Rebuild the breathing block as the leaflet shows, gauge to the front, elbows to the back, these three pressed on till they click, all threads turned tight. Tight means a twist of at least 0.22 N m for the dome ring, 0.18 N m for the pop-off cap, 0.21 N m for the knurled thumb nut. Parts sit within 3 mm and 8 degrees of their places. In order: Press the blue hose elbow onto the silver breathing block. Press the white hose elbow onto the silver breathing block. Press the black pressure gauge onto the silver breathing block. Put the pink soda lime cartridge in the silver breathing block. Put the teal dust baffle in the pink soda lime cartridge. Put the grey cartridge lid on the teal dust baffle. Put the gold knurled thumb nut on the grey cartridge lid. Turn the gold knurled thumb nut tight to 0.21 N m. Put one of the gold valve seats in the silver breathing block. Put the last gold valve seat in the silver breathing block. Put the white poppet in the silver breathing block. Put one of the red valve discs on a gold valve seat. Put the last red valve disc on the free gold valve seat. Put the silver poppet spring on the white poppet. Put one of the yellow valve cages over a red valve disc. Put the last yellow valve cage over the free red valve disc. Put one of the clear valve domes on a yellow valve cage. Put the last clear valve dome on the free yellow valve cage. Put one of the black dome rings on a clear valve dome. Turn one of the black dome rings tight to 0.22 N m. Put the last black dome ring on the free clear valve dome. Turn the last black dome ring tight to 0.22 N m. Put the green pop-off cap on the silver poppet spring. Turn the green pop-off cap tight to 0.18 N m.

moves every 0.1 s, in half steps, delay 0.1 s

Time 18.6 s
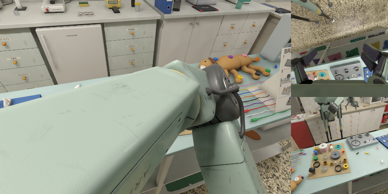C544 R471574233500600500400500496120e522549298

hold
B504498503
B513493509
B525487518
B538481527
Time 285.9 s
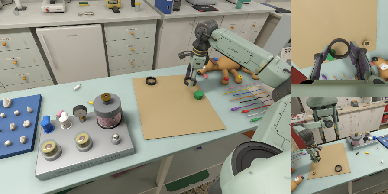C544 R558621405500600501511499599059e616578338

R439470422498462501500
R434470423498460501500
R436472426498460501500
R435474429497460499500
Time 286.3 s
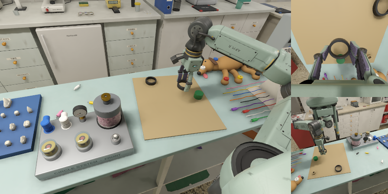C544 R545614389500600501482499598059e616571335

R431476429497460499500
R429478430498460501500
R430478432498460501500
R429478433498460501500
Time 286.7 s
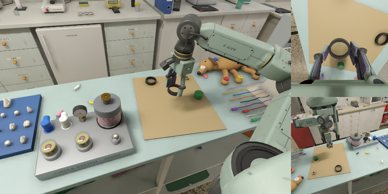C544 R531609374500600500455500589059e611568338

R429480437498462501500
R426480437498460501500
R425480439500460500500
R425484442500462500500
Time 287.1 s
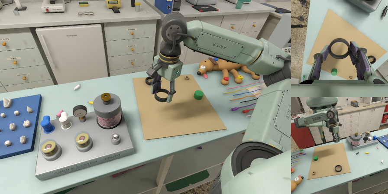C544 R516604360500600500431500572059e602565344

R424484445498462501500
R424484445498460501500e424498537
R423486447499460503500e419502536
R421488448501462502500
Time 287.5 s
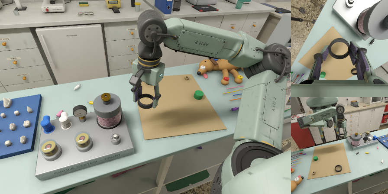C544 R500601348501600500413501549059e587562351

R419488448500460500500
R417488449500460500500
R417490453498460501500
R417492456499462503500
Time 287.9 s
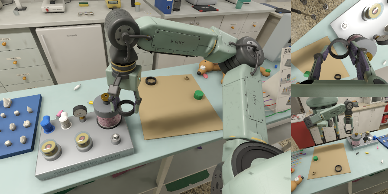C544 R483598337501600500403501522059e567560356

R415494457499462503500
R413496458501462502500
R411496459500460500500
R410500460500460500500
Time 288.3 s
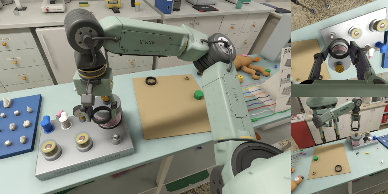C544 R465597328500600500400500494059e547560356

R409504463499460503500
R407510464499460503500
R406514466501460502500
R407526468501462502500
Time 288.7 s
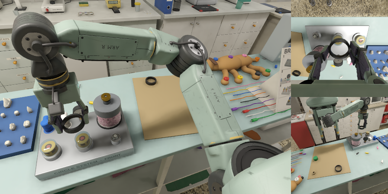C544 R446597319501600499406501465059e526561353

R414540471501464502500e426514469
R436556482499474503500e451516480
R460562491499484503500
R483556498
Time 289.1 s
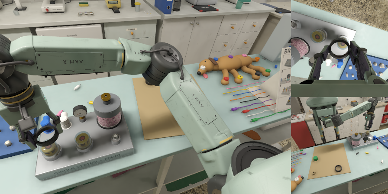C544 R428605313501600500418501443059e509564346

R496542500501498502500
R500522500
hold
hold
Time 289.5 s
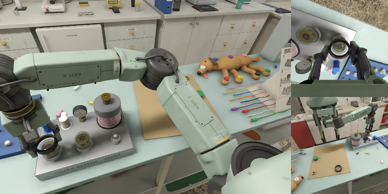C544 R426614313500600500420500441059e508569347

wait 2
R500502500
R503506501
R503508501
R501510502
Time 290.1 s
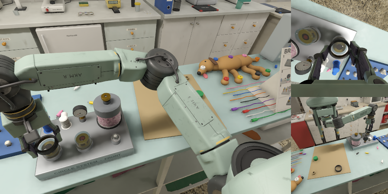C544 R426615313500600500420500441059e508569347

R500510500
R500512500
R500510500
R500510500
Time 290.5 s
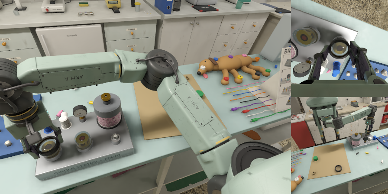C544 R426617313500600500419500441059e508570348

R500510500
R500510500
R500510500
R500510500
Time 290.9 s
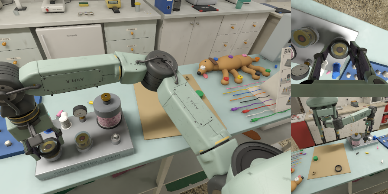C544 R426619313500600500419500441059e508571348

R501510502
R501510502
R500510500
R500510500
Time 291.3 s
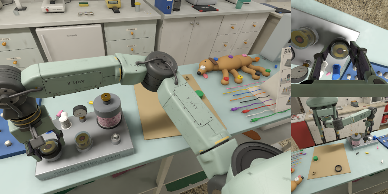C544 R426621313500600500419500441059e509572349

R500508500
hold
hold
R501502502498522501500
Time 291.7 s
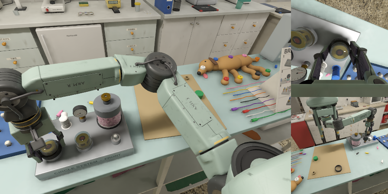C544 R426622313500600501420500441059e508572349

R501502502498548501500
R501502502498578501500
R501502502498600501500
R501502502500612500500
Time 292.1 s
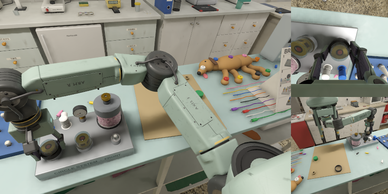C544 R426622313500600500405500468059e509571348

R501502502500614500500
R501502502500616500500e503496501
R501502502500612500500
R501502502499614498500
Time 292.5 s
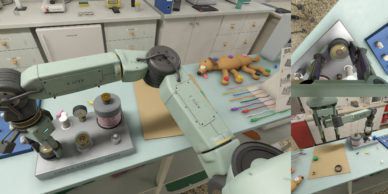C544 R426623313500600500412500547059e510567347

R501502502500614500500e501504502
R503502501500612500500
R503502501499612498500e501504502
R503502501499614498500e499508503
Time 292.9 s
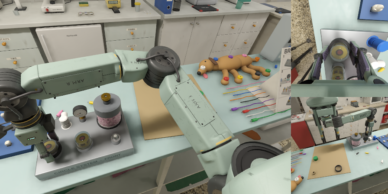C544 R426623313500600500474500596059e510567347

R503502501499614498500
R503502501499614498500e502494499
R503502501499610498500e500510504
R503502501497614499500
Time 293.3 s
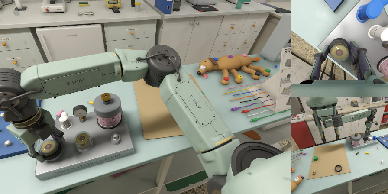C544 R426623313500600500552500585059e510566347

R503502501497612499500e501502502
R502502499498614501500e502506503
R502502499498612501500
R502502499498614501500e500508504
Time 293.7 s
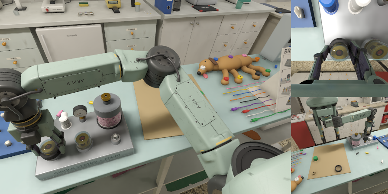C544 R426623313500600500598500520059e510567347

R502502499500610500500
R502502499500592500500e503500501
R502502499500566500500
R502502499500536500500
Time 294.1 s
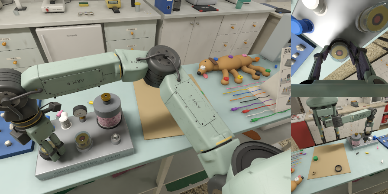C544 R426623313500600500585500448059e510566347

hold
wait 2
R500500500500500500500
hold
hold
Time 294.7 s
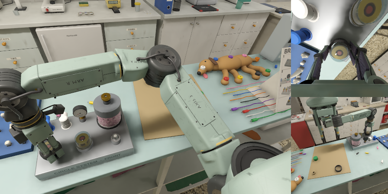C544 R426623313500600500575500434059e510566347

hold
R500500500500500500510
R500500500500500500509
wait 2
R500500500500490500500
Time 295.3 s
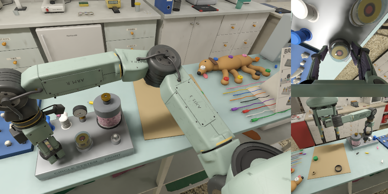C544 R426623313500600500575500434068e510566347

R500500500500470500500
R500502500500448500500
R500502500500422500500
R500500500500402500500
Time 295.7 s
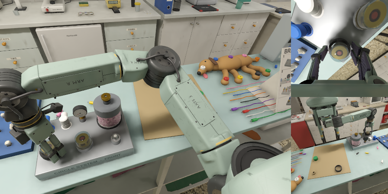C544 R426623313500600500587500450068e510567347

R500500500500394500500
R500500500500392500500
R500500500500394500500
R500500500500394500500
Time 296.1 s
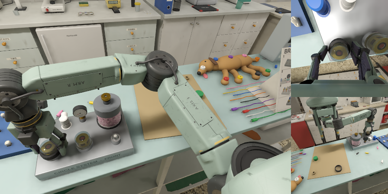C544 R426623313500600500598500522068e509572349

R500500500500394500500
R500500500498396501500e497528506
R500500500500394500500
R500502500501392502500
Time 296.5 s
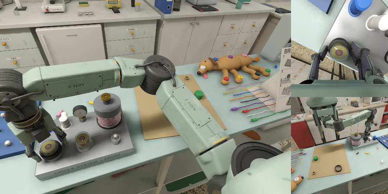C544 R426623313500600500555500583068e508576349

R500500500501392502500
R502500499500394500500e500500500
R500500500500394500500e501486497
R500500500500394500500
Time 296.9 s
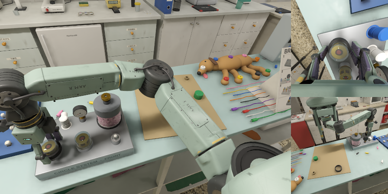C544 R426623313500600500481500598068e507579350

R500500500500396500500
R500500500500392500500
R500500500500394500500e501488497
R500500500500394500500
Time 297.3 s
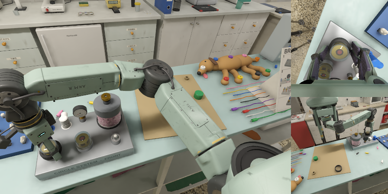C544 R426623313500600500418500557068e507579350

R500500500500394500500
R500500500500394500500
R500500500500394500500e500500500
R500500500500394500500e503484498
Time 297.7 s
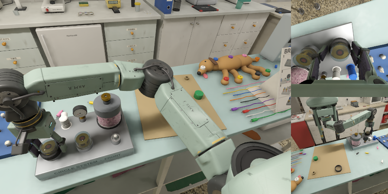C544 R426623313500600500401500483068e507579350

R500500500500396500500
R500500500500404500500
R500500500500422500500
R500500500500446500500
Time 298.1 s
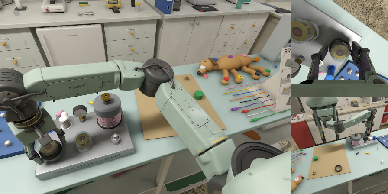C544 R426623313500600500439500421068e507579350

R500500500500472500500
hold
hold
R500500500500502500487
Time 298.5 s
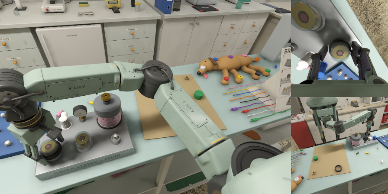C544 R426623313500600500461500408068e507580350

hold
hold
hold
hold
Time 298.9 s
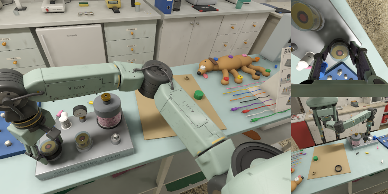C544 R426623313500600500460500408060e507580350

hold
R501500502500500500494
hold
R501500502500508500500
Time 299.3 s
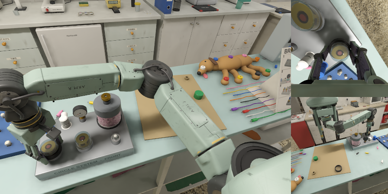C544 R426623313500600500460500408060e507580350

R501500502500528500500
R501500502500554500500
R501500502500582500500
R501500502500598500500
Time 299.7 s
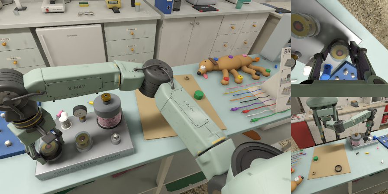C544 R426623313500600500437500422060e507579350

R501500502500606500500
R501500502500608500500
R501500502500608500500
R501500502500608500500
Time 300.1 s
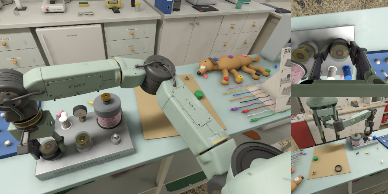C544 R426623313500600500401500487060e508575349

R501500502499608498500
R501500502499608498500
R501500502499608498500
R503500501499608498500
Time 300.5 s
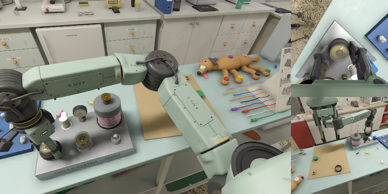C544 R426623313500600500420500560060e509571348

R503500501499608498500
R503500501499610498500e501492497
R503500501499608498500e501504502
R503500501499608498500
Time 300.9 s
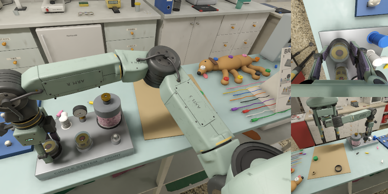C544 R426623313500600501484499599060e510567347

R503502501497610499500e501502502
R503502501497606499500e500510504
R503502501497610499500
R503500501497610499500e500508504
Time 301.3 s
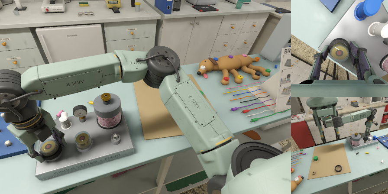C544 R426623313500600501558499582060e509567347

R503500501498610501500e500510504
R502500499498608501500
R502500499498606501500e501504502
R502500499500606500500e500508504
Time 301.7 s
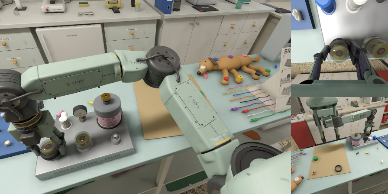C544 R426623313500600500599500516060e510567347

R502500499500606500500
R502500499500600500500
R502500499500580500500
R500500500500554500500
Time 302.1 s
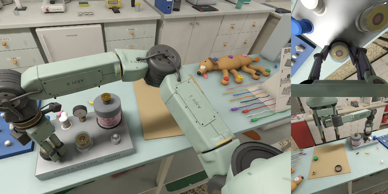C544 R426623313500600500584500446060e510566347

R500500500500526500500
hold
hold
R500500500500500500510
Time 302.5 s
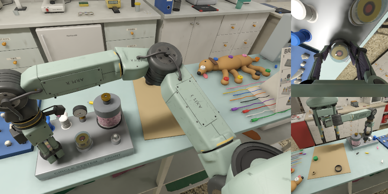C544 R426623313500600500574500432060e510564346

R500500500500500500509
hold
hold
R500500500500498500500
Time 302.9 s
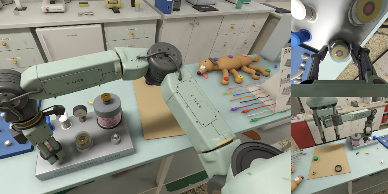C544 R426623313500600500574500432069e510564346

R500500500500482500500
R500500500500462500500
R500500500500434500500
R500500500500408500500
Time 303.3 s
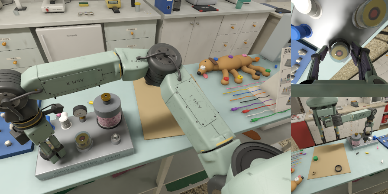C544 R426623313500600500585500447069e510565346

R500500500498394501500
R500502500500394500500
R500500500500396500500
R500500500501394502500
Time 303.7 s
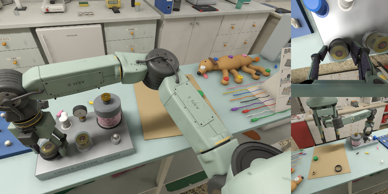C544 R426623313500600500598500519069e509569348

R500500500501394502500e495528507
R500500500500392500500
R500500500500392500500
R500500500500394500500
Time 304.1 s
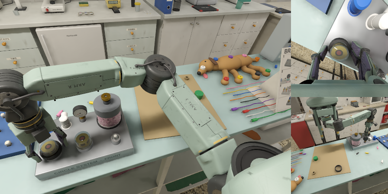C544 R426623313500600500556500583069e508575349

R502500499500396500500
R500500500500394500500
R500502500500392500500
R500500500500394500500
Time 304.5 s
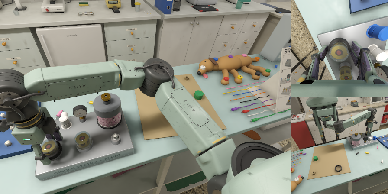C544 R426623313500600500483500598069e507578350

R500500500500394500500e502492499
R500500500500396500500
R500500500501394502500
R499500498500396500500
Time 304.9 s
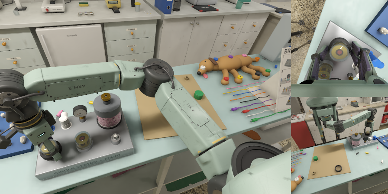C544 R426623313500600500419500558069e507578350

R500500500500394500500e502494499
R500500500500392500500e503486498
R501500502500396500500
R500500500500392500500
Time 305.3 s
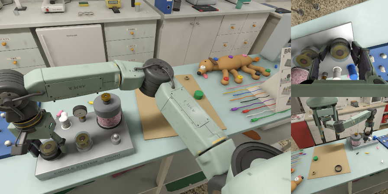C544 R426623313500600500401500486069e507578350

R500500500500392500500
R500500500500396500500e504490500
R500500500500412500500
R500500500500432500500
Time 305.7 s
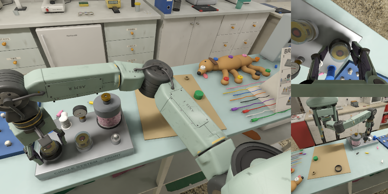C544 R426623313500600500438500421069e507579350

R499500498500462500500
R500500500500486500500
hold
R500500500500500500487
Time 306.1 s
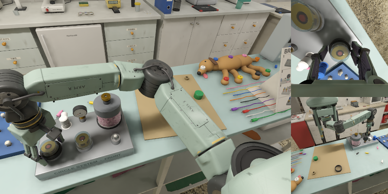C544 R426623313500600500459500409069e507579350

hold
hold
hold
hold
